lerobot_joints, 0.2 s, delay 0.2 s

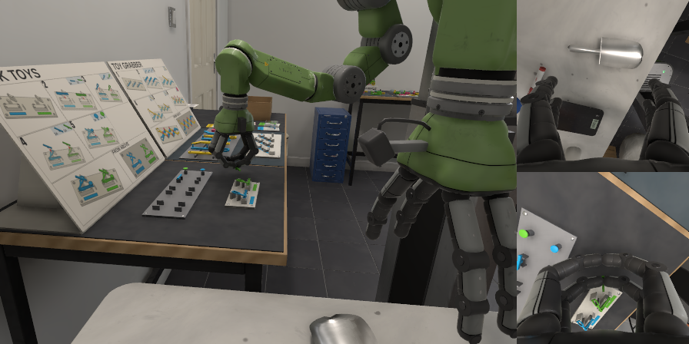R joints -15 -36 77 65 126 135 -52, 414 -124 832, 1 -6 -100, -96 -27 1, 0, tips 18 -7 130, 18 6 129, -18 7 131, -18 -7 131. L joints 49 -43 91 69 111 159 151, 290 443 917, 0 0 -100, 0 -100 0, 126, tips 18 74 147, 18 -74 147, -18 -74 147, -18 74 147. Torso joints 688. Base. Camera 514 687 1108, -19 -92 -34, -98 19 4
{"right_j1.pos": -15.1, "right_j2.pos": -36.2, "right_j3.pos": 77.2, "right_j4.pos": 64.9, "right_j5.pos": 126.0, "right_j6.pos": 134.7, "right_j7.pos": -52.0, "right_grip.pos": 0, "right_thumb_x.pos": 18.4, "right_thumb_y.pos": -7.3, "right_thumb_z.pos": 129.9, "right_index_x.pos": 18.4, "right_index_y.pos": 6.2, "right_index_z.pos": 129.5, "right_middle_x.pos": -18.4, "right_middle_y.pos": 7.1, "right_middle_z.pos": 130.9, "right_ring_x.pos": -18.4, "right_ring_y.pos": -7.4, "right_ring_z.pos": 130.9, "left_j1.pos": 49.5, "left_j2.pos": -43.2, "left_j3.pos": 90.8, "left_j4.pos": 68.9, "left_j5.pos": 110.5, "left_j6.pos": 158.8, "left_j7.pos": 151.1, "left_grip.pos": 100, "left_thumb_x.pos": 18.4, "left_thumb_y.pos": 74.0, "left_thumb_z.pos": 146.6, "left_index_x.pos": 18.4, "left_index_y.pos": -74.1, "left_index_z.pos": 146.5, "left_middle_x.pos": -18.4, "left_middle_y.pos": -74.1, "left_middle_z.pos": 146.5, "left_ring_x.pos": -18.4, "left_ring_y.pos": 74.1, "left_ring_z.pos": 146.5, "t1.pos": 687.6, "forward.pos": 0.0, "left.pos": 0.0, "turn_left.pos": 0.0}

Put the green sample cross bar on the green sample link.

{"right_j1.pos": -14.8, "right_j2.pos": -36.1, "right_j3.pos": 79.6, "right_j4.pos": 60.6, "right_j5.pos": 131.5, "right_j6.pos": 127.4, "right_j7.pos": -83.1, "right_grip.pos": 0, "right_thumb_x.pos": 18.4, "right_thumb_y.pos": -6.7, "right_thumb_z.pos": 129.4, "right_index_x.pos": 18.4, "right_index_y.pos": 3.9, "right_index_z.pos": 128.4, "right_middle_x.pos": -18.4, "right_middle_y.pos": 3.1, "right_middle_z.pos": 128.5, "right_ring_x.pos": -18.4, "right_ring_y.pos": -3.4, "right_ring_z.pos": 128.6, "left_j1.pos": 49.5, "left_j2.pos": -43.2, "left_j3.pos": 90.8, "left_j4.pos": 68.9, "left_j5.pos": 110.5, "left_j6.pos": 158.8, "left_j7.pos": 151.1, "left_grip.pos": 100, "left_thumb_x.pos": 18.4, "left_thumb_y.pos": 74.0, "left_thumb_z.pos": 146.6, "left_index_x.pos": 18.4, "left_index_y.pos": -74.1, "left_index_z.pos": 146.5, "left_middle_x.pos": -18.4, "left_middle_y.pos": -74.1, "left_middle_z.pos": 146.5, "left_ring_x.pos": -18.4, "left_ring_y.pos": 74.1, "left_ring_z.pos": 146.5, "t1.pos": 687.6, "forward.pos": 0.0, "left.pos": 0.0, "turn_left.pos": 0.0}
